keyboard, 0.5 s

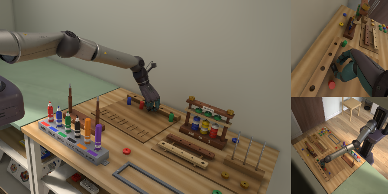R 90 568 1124, 0 94 34, 75 23 -62, 30, tips 15 25 124, 23 69 126, 6 69 125, -10 40 66, -21 39 60. Base. Camera 616, 5 42 91, 99 -11 0

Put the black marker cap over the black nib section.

> f2 i1 e4 j1
